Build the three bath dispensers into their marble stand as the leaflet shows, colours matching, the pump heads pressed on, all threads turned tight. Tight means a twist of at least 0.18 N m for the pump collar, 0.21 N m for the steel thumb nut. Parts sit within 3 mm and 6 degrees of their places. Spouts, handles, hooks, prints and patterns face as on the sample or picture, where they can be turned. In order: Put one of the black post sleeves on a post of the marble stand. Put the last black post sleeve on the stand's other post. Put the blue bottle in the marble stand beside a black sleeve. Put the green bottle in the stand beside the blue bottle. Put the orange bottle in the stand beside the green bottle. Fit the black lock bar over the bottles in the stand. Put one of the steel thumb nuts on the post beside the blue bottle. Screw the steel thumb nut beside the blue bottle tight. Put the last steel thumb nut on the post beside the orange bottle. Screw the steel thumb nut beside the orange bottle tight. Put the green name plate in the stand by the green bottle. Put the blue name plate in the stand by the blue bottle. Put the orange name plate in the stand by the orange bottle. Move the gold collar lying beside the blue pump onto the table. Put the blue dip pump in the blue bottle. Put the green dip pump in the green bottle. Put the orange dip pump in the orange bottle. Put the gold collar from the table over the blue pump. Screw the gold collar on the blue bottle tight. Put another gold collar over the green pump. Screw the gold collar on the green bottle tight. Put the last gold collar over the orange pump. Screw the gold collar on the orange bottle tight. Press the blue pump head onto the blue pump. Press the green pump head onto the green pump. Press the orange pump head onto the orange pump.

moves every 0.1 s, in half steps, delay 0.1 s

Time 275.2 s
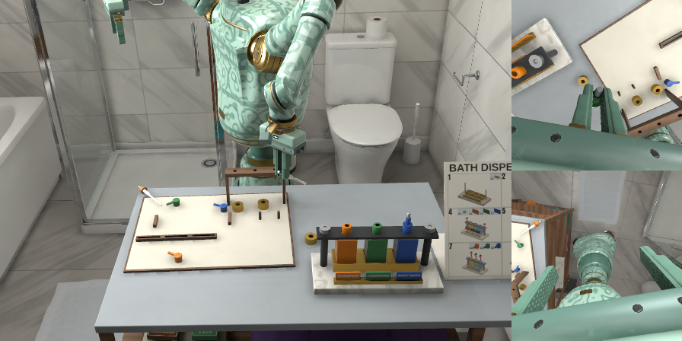C532 R383652709500600500463500593110e399609779 L512695562497600496422500563012e540597616

L553480464475438511500
L555482461474436509500e508486527
L557484462472436505500e531502525
L558484463470436504500e550518523
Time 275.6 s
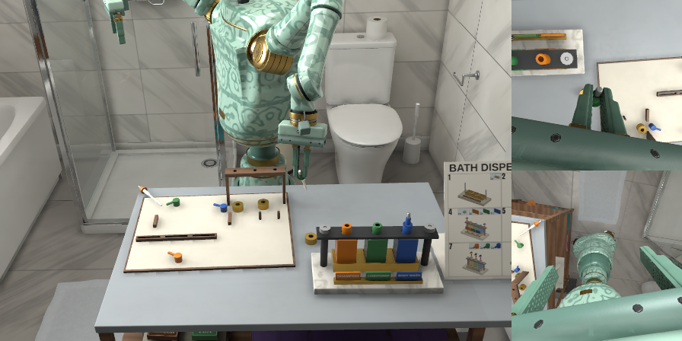C532 R383652709500600500463500593110e399609779 L523691554495597475402500520012e544594623

L560482464471436499500e539518518
L562482465472434498500e515508506
L560480467473434493500e483490493
L563480466474434489500e457480481
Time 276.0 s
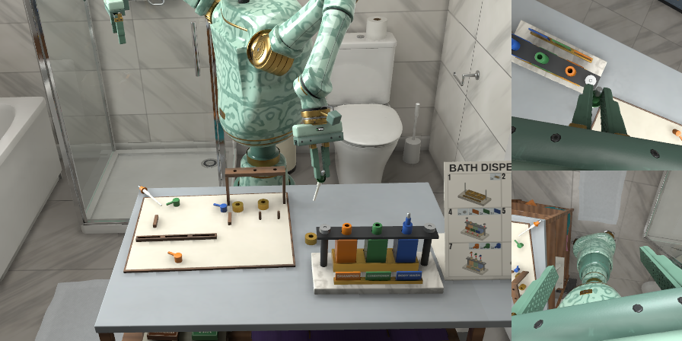C532 R383652709500600500463500593110e399609779 L536688547511590457404499473012e552598626

L565480468474434484500e442482468
L565482470476434483500
L564484472478436479500
L566486473482436477500
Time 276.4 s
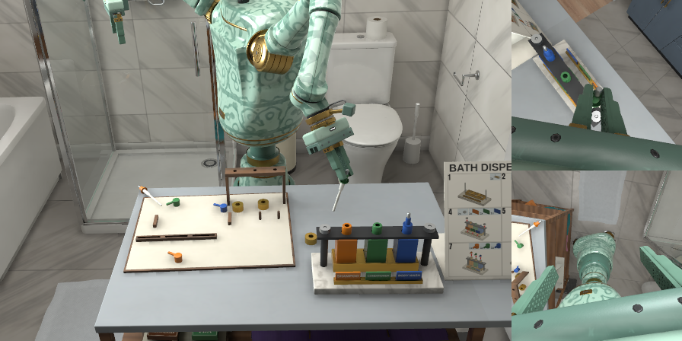C532 R383652709500600500463500593110e399608779 L550684540542579455427500432012e542595620

L563492476485436477500
L559500478486442478500
L552514483491456481500
L542524486495470487500
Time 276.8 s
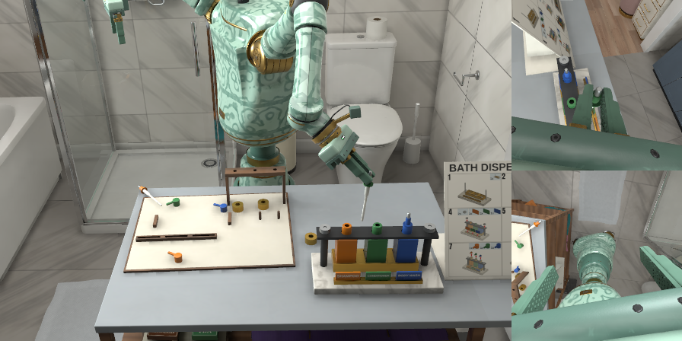C532 R383652709500600500463500593110e399608779 L561683535568567470459500409012e530600608

L526526491497484493500
L510522497
L502512501
hold
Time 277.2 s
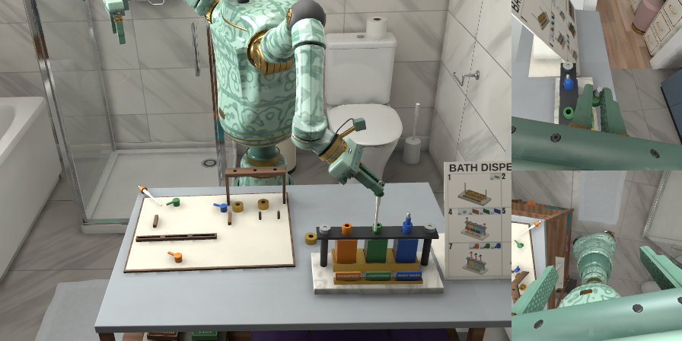C532 R383652709500600500463500593110e399608779 L567688533575562479473500404012e528607600

hold
L505498513
L510496527
L512496538
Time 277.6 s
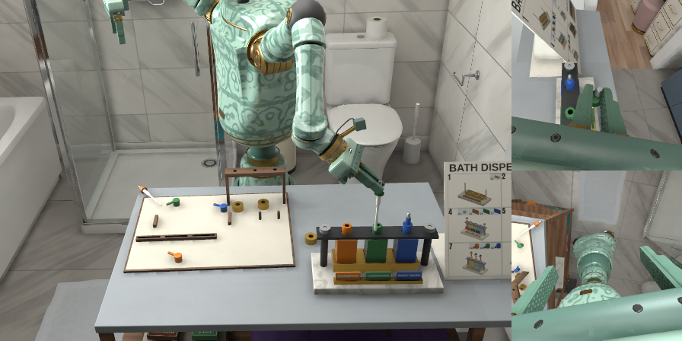C532 R383652708500600500463500593110e399608779 L568688535575562478472500404012e528607601

L512500545
L510506534
L506512519
hold
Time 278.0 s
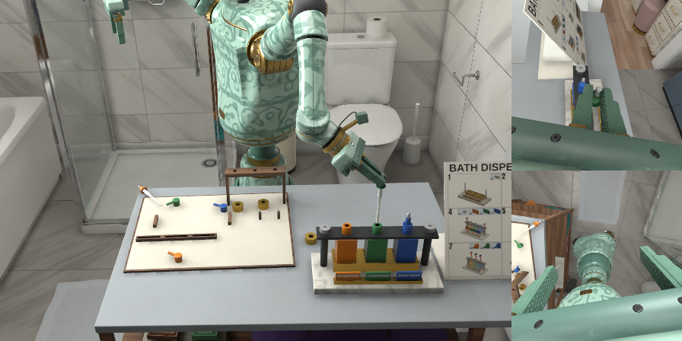C532 R383652709500600500463500593110e399608779 L570689542575562478472500404012e529602605

hold
hold
hold
L502500501
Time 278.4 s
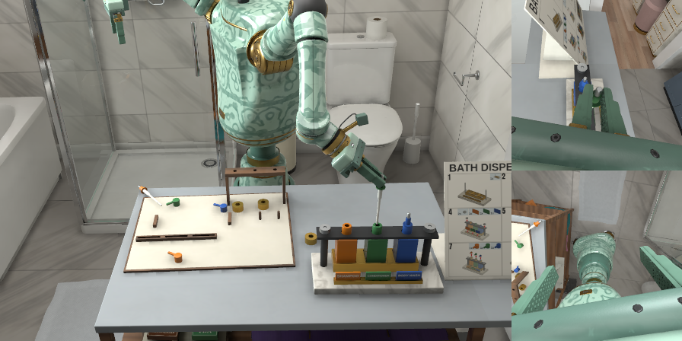C532 R383652709500600500463500593110e399608779 L570690542575562479473500404012e529603604

hold
hold
L500502500
L500506500
L500510500
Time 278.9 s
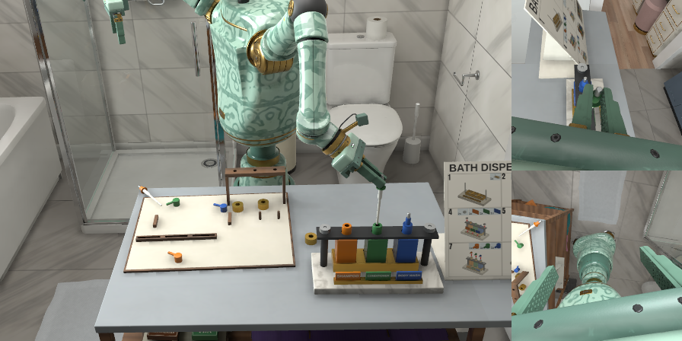C532 R383652709500600500463500593110e399608779 L570690543575562478473500404012e529603604

L500512500
L502510501
L502506501
hold
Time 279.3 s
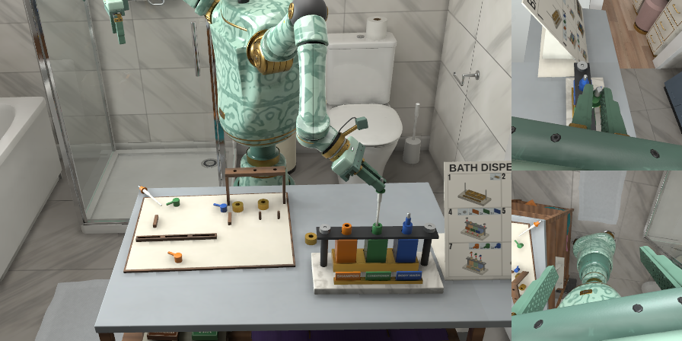C532 R383652709500600500463500593110e399608779 L570692542575562478472500404012e529604603

hold
hold
L499514502
L499530502
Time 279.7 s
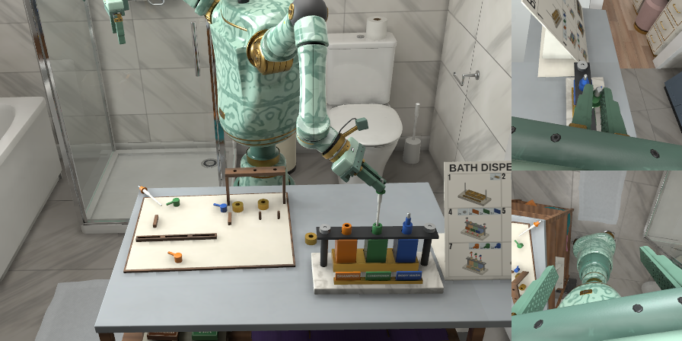C532 R383652709500600500463500593110e399608779 L570693542575562478472500404012e529605603

L500552500
L501566498
L502566501
L500560503
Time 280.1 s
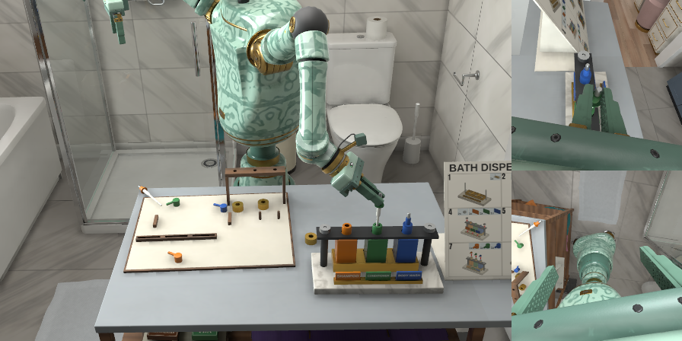C532 R383652709500600500463500593110e399608779 L570705542575562479473500404012e529611598

L499552502
L500546500
L500536500
L500524500500500500510
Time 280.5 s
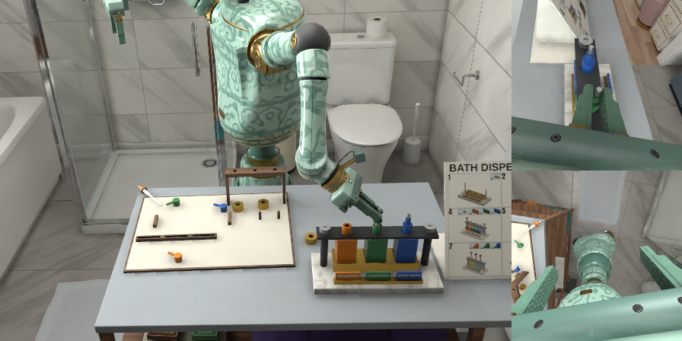C532 R383652709500600500463500593110e399608779 L570716543575562479473500404012e530619594

L499512502500500500509
hold
hold
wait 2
L502484501
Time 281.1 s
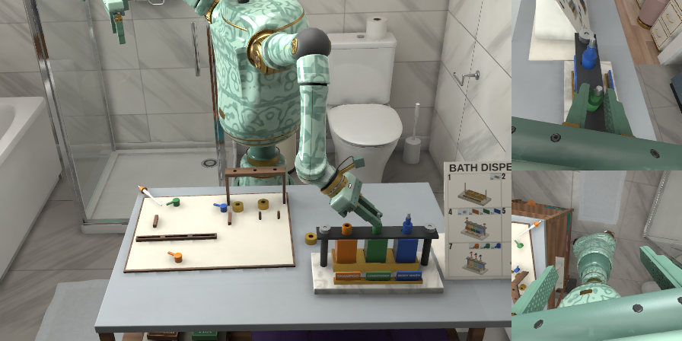C532 R383652709500600500463500593110e399608779 L570718543575562479473500404021e530622593

L500468500
L495454504
L490450503500502500500
L493466503e522478521
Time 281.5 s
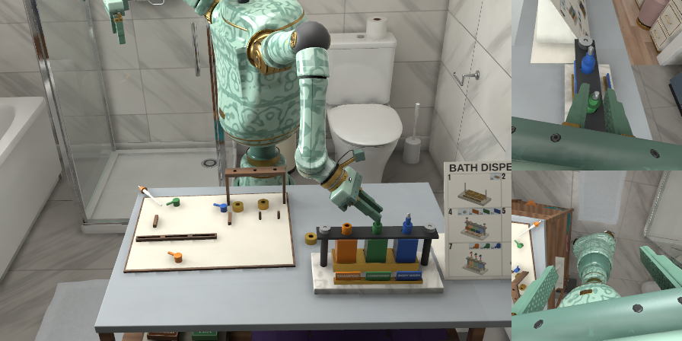C532 R383652709500600500463500593110e399608779 L570712543575562479473500404021e530617595

Le547502516
L502502501502500501500e554516514
Le548518512
Le547520514
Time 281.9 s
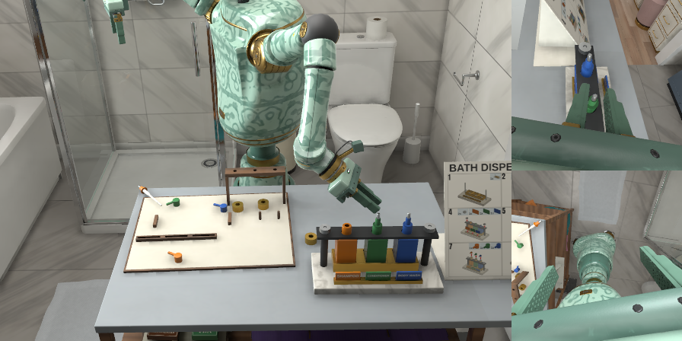C532 R383652709500600500463500593110e399608779 L569708543575563478472500404021e537616598

Le547524514
Le545526512
L502500501e542528513
Le538528512
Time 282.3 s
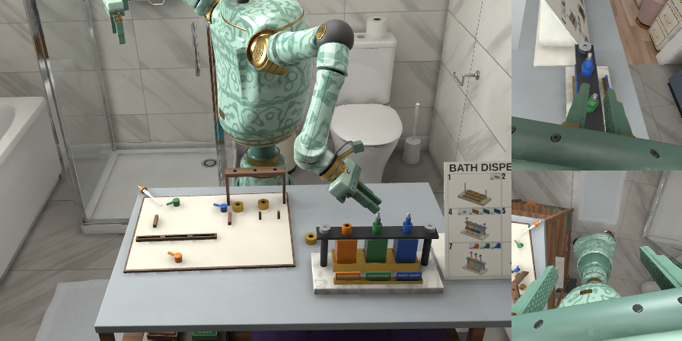C532 R383652709500600500463500593110e399608779 L568708543575563478472500404021e547621601

L495500504500502500507e535528513
L466494510502510504500e524508515
L432492516503524510500
L406496522507542515500
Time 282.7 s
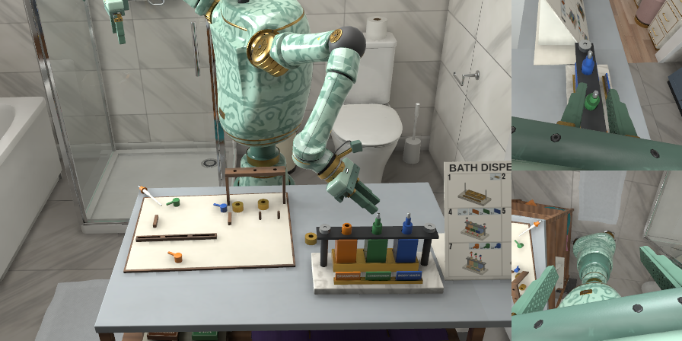C532 R383652709500600500463500593110e399608779 L566708544573564476469501405028e554625604

L392508524509556519500
L388514526512564521500
L385516527518568520500
L384516528520566517500
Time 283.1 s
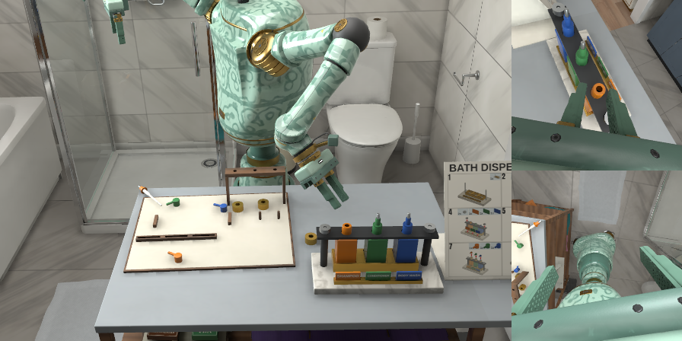C532 R383652709500600500463500593110e399608779 L544709549552573457436500423028e557621609

L385518531521566515500
L384516533524566515500
L384516535525566513500e502514494
L386516537526568509500e493518483
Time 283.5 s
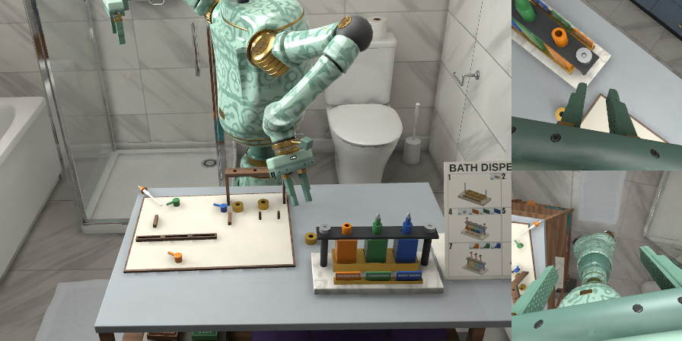C532 R383652709500600500463500593110e399608779 L520712555521585451408501462028e559621610

L387516538525568506500
L389514539526566501500
L389514539526566499500
L392514538525566496500
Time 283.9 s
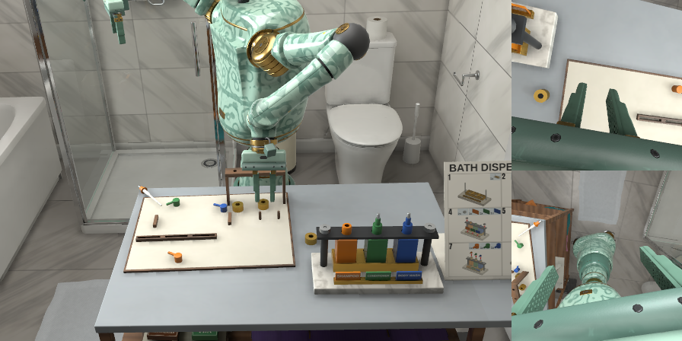C532 R383652709500600500463500593110e399608779 L496715563497593464401501510028e555625605

L394514542525566493500
L398514547524568490500
L402514551521566488500
L406516556519566484500
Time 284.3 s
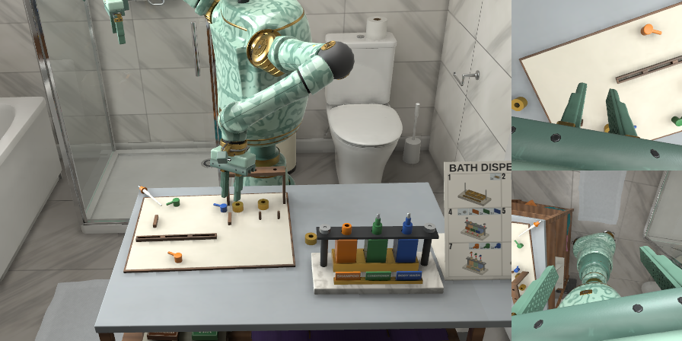C532 R383652709500600500463500593110e399608779 L474718572490598484417500555028e544634594

L410518561518566481500
L416518566515568479500
L424518569511566478500e396620485
L428518577509566477500
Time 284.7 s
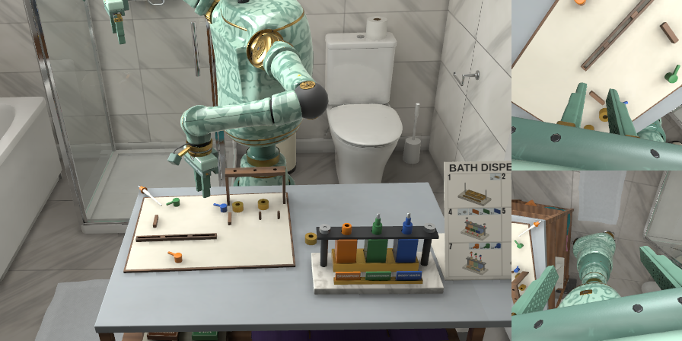C532 R383652709500600500463500593110e399608779 L455721585500600500453500588028e527658585

L429518579507566476500
L434518578503566475500
L433516577500568476500
L434516576497566476500e367494525
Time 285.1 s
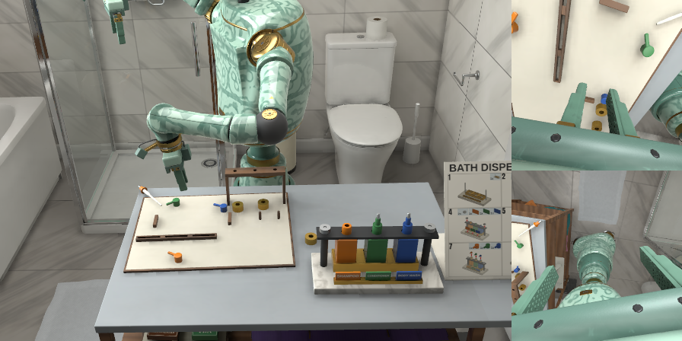C532 R383652709500600500463500593110e399608779 L440725601518598500499500600028e501673586

L432516575495566477500e366472533
L433516570491564479500e367460545
L432516572488564479500e368454561
L430516571487560481500e373454579
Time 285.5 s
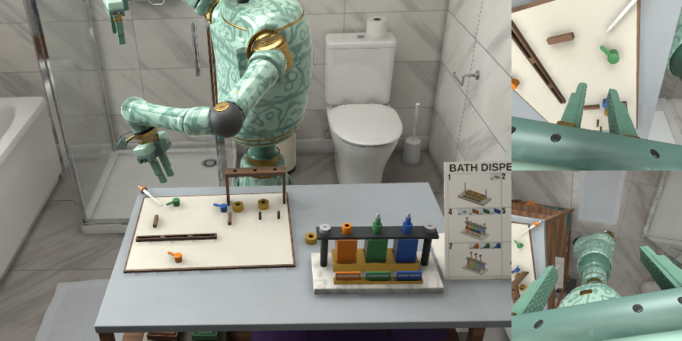C532 R383652709500600500463500593110e399608779 L427728615531594486541500591028e472669594

L427516571486554485500e387468589
L428518574491536491500e410492593
L430522578497518498500
L432530575
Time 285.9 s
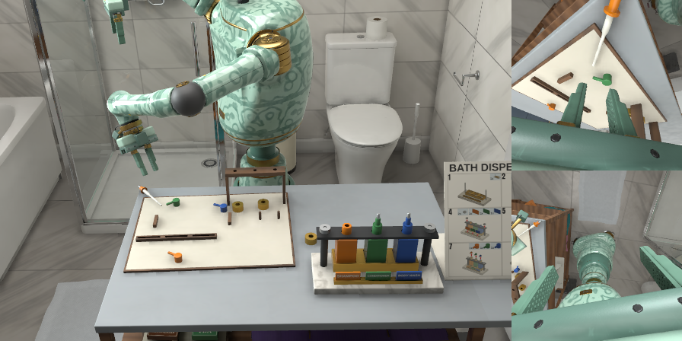C532 R383652709500600500463500593110e399608779 L410732632533587462575500566028e448662612

L441540566
L458542549
L476542530
L490540515
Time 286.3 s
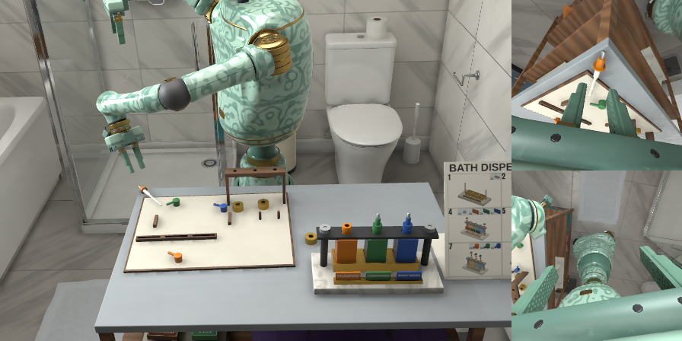C532 R383652709500600500463500593110e399608779 L397740646532586461577500563028e438668631

L495534507
L499520502
hold
hold
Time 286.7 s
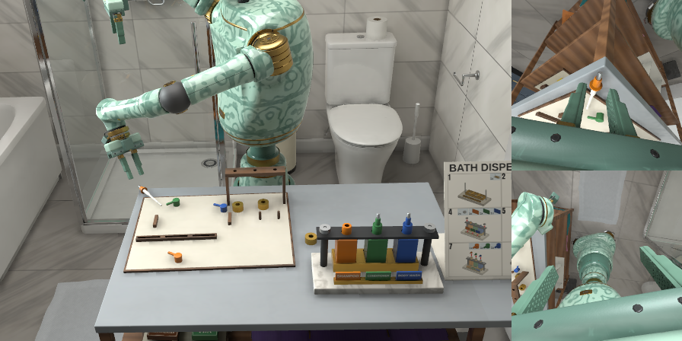C532 R383652709500600500463500593110e399608779 L395746648531587461577500563028e437672635

hold
L508510496
L514524490
L519536484
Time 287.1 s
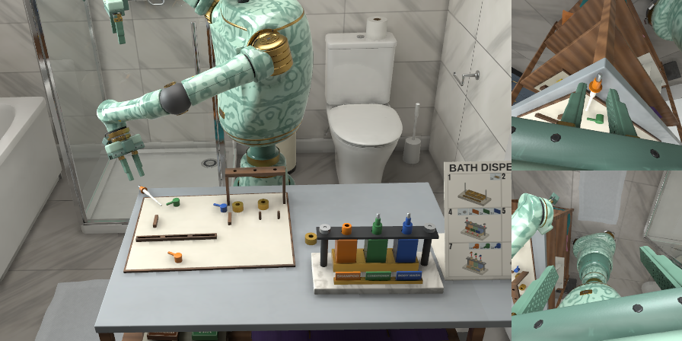C532 R383652709500600500463500593110e399608779 L396748647531587462577500563028e437673635

L518540481500502500500
L516534484
L510522490
L505510496
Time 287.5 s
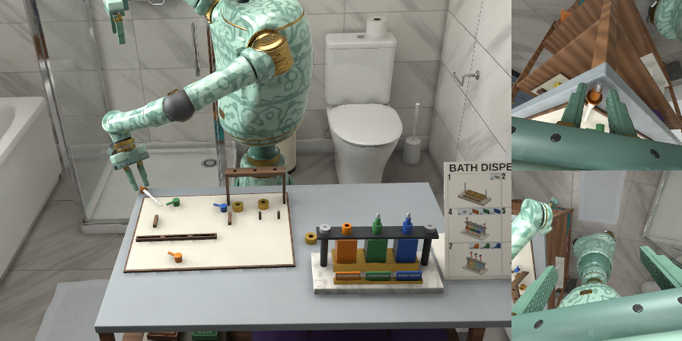C532 R383652709500600500463500593110e399608779 L400756644531587461578500563028e440677633

hold
hold
L500498500500500500480
hold
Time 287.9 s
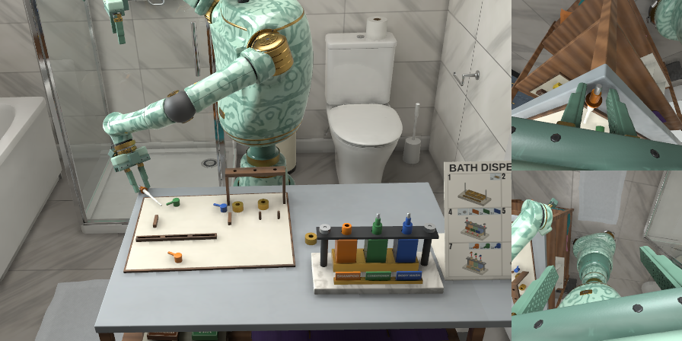C532 R383652709500600500463500593110e399608779 L400756643531587461578500563023e440678632

hold
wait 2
L500488500
L500476500
L503466500
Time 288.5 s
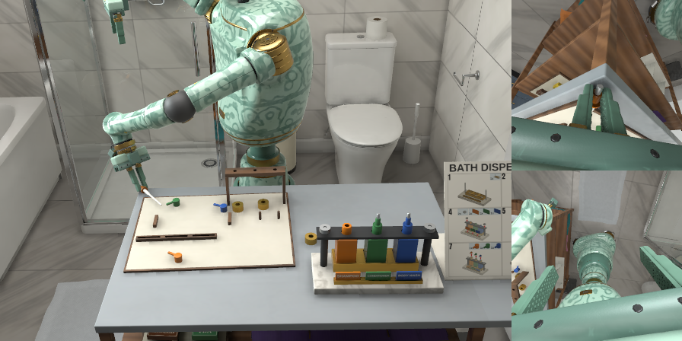C532 R383652709500600500463500593110e399608779 L400756643531587461578500563012e440678632

L503462500
L502470501
L502482501
L500490500
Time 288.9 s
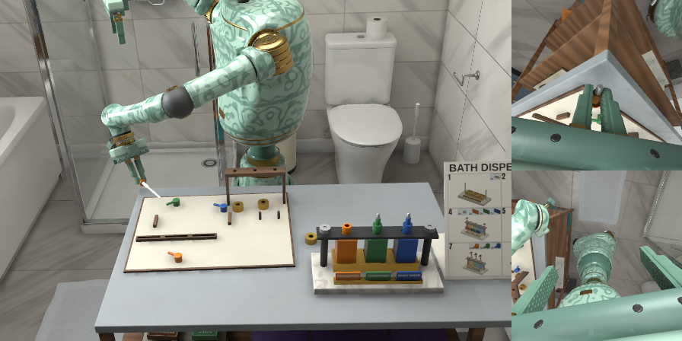C532 R383652709500600500463500593110e399608779 L400749643531587461578500563012e440673629

hold
hold
hold
L509488494502492501500
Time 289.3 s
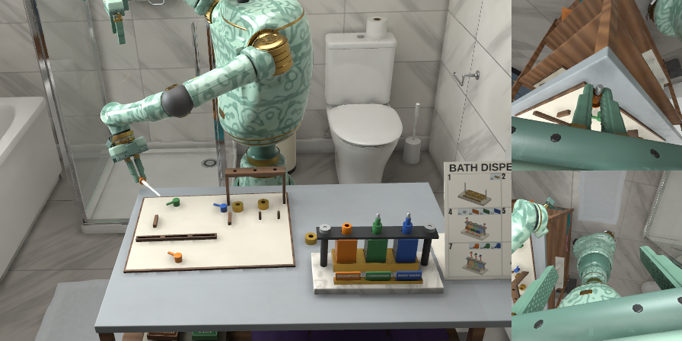C532 R383652709500600500463500593110e399608779 L400748643531587461578500563012e440672629

L519474487505484503500
L534466473509472509500
L548466460511460513500
L563464446513448516500
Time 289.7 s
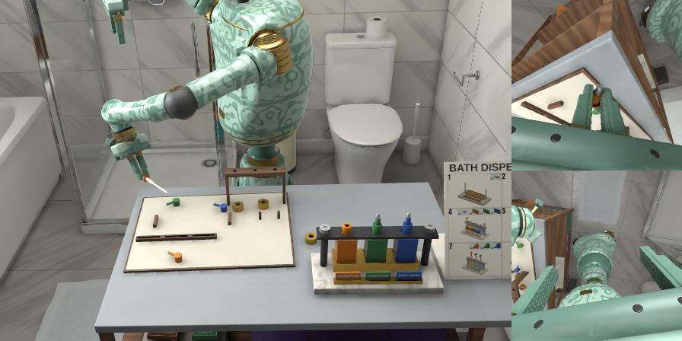C532 R383652709500600500463500593110e399608779 L405742639532590470568501574012e443670621

L570464439513440519500
L574464435512436521500e621508399
L575466433509436521500e630510413
L573466432505438523500
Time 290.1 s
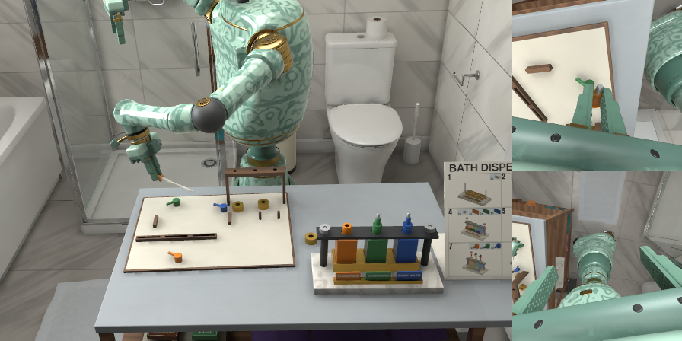C532 R383652709500600500463500593110e399608779 L419735626526596492530500595012e464670599

L570466429503436524500
L570466429500436524500
L569464427495438524500
L569464427493438524500
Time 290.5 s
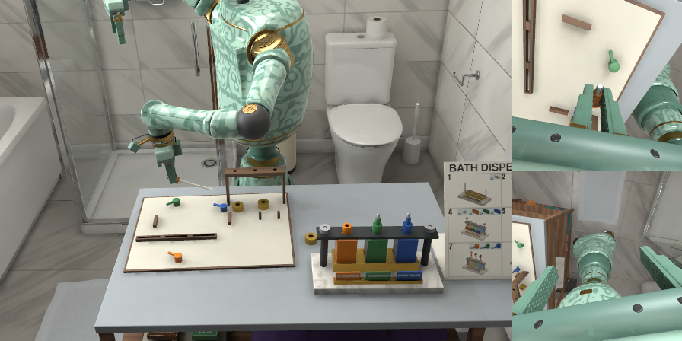C532 R383652709500600500463500593110e399609779 L434728611508600501484500599012e494669586

L571464425490436525500
L571464425487438522500
L572464423486438520500
L574462423483438517500
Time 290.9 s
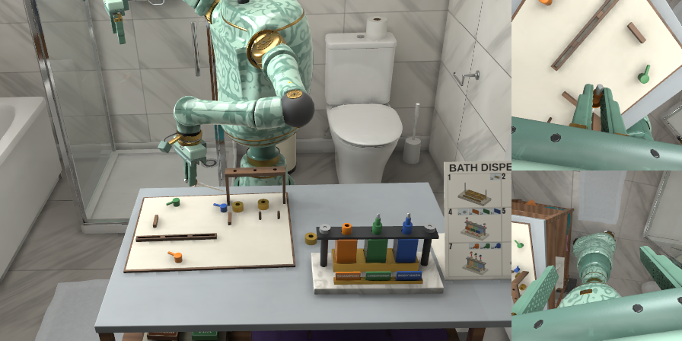C532 R383652709500600500463500593110e399609779 L448720595491599493442501581012e521659584

L578462425480438518500
L581462428477438515500
L585460428476436513500
L588460432476436510500
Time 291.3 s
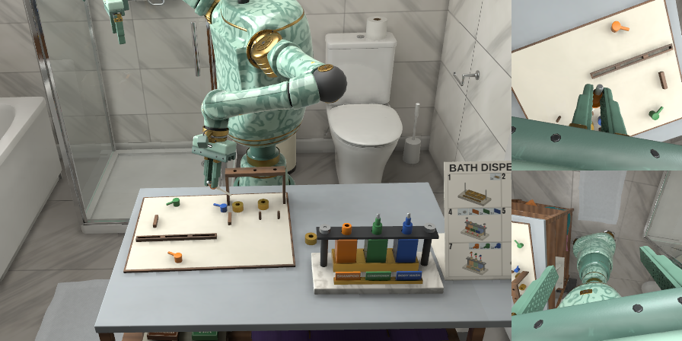C532 R383652709500600500463500593110e399609779 L465712579486595473412500547012e541646591

L592460436475438507500e553468540
L596460438473438503500e545474537
L599460440474436499500e535478530
L601460444473436496500e520474524
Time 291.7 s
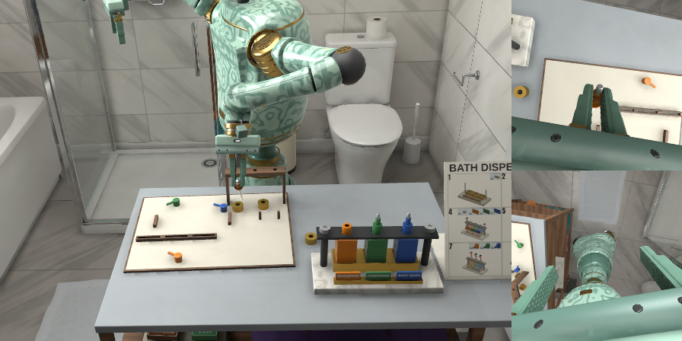C532 R383652709500600500463500593110e399608779 L485704565499588453400500502012e554638599

L601458444473436493500e513472519
L601458447475438490500e504476512
L603458448475436487500e494468505
L605458449476436485500e477448501
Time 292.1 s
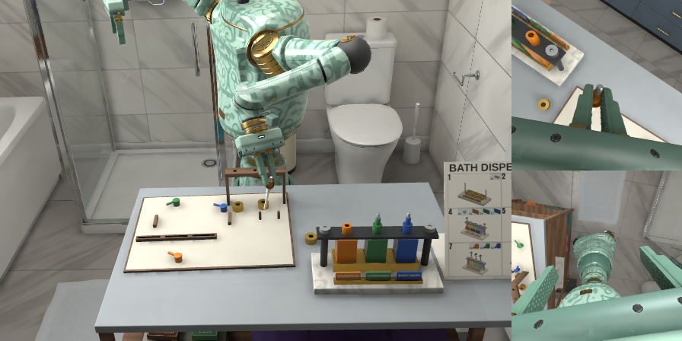C532 R383652709500600500463500593110e399609779 L506695553527578443410500457012e558632604

L602458453478438482500e462438495
L601458454482438480500e448440490
L603460455483436478500e439446486
L596468458485440480500e437466478
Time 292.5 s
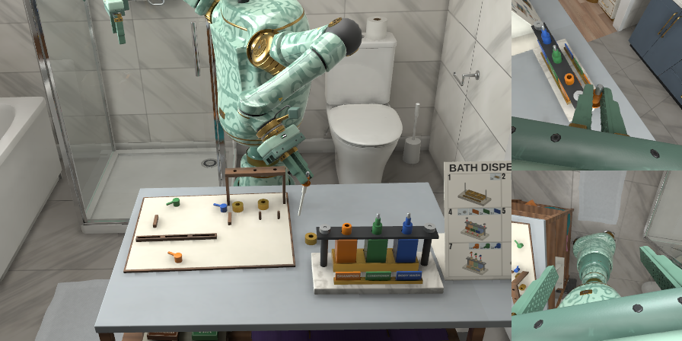C532 R383652709500600500463500593110e399608779 L528686543561564453439501421012e551621604

L591478462488446479500e439484472
L571496469494462484500e458506473
L549514479497476490500e477522477
L531526488499488494500
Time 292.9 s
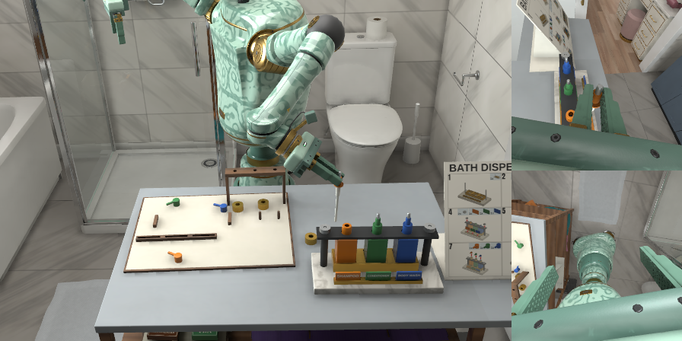C532 R383652709500600500463500593110e399608779 L545683535581552473469500405012e540617599

L519526494500494497500
L508516499
hold
hold
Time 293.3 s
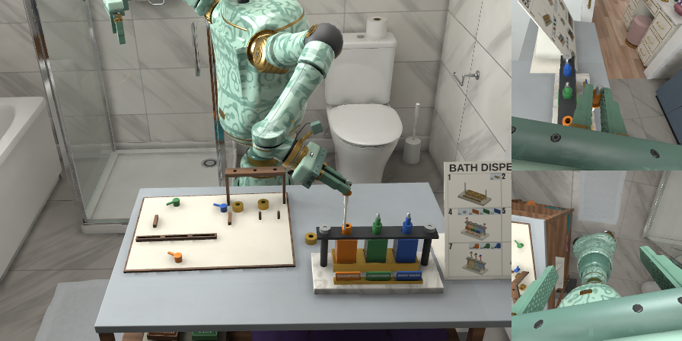C532 R383652709500600500463500593110e399609779 L549688534583551477473500404012e539621596

L499500502
L500500503
L505498513
L508498527
L511500537
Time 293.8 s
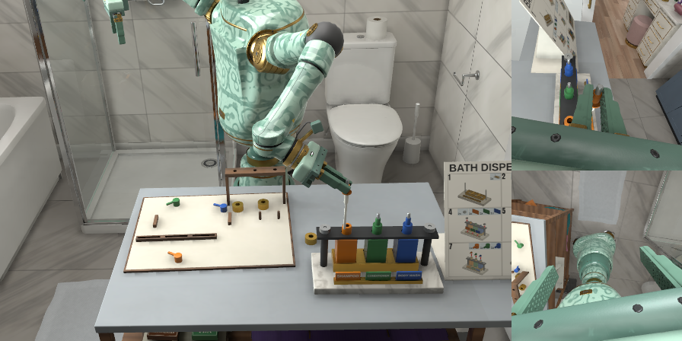C532 R383652708500600500463500593110e399609779 L549688535583551476473500404012e539620597

L511504537
L509510529
L506512516
L501508506
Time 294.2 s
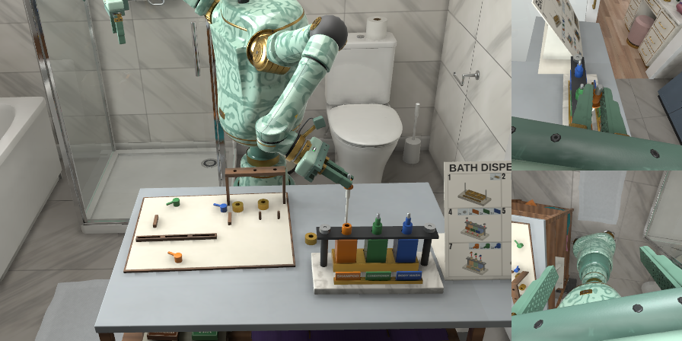C532 R383652709500600500463500593110e399608779 L551689542583551476473500404012e542617600

hold
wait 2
L502500501
L502502501
L500504500
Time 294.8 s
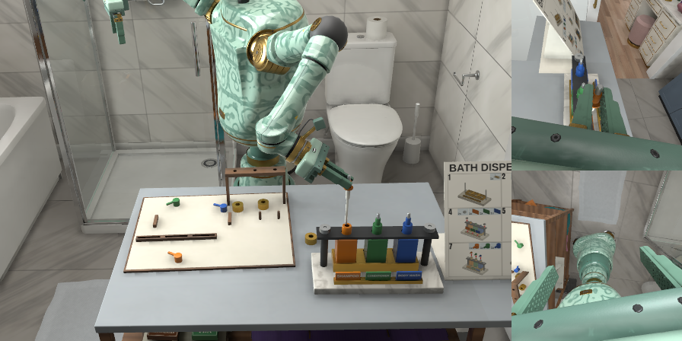C532 R383652709500600500463500593110e399608779 L551690542583551477473500404012e542617600

L500506500
L500508500
L502508501
L502506501
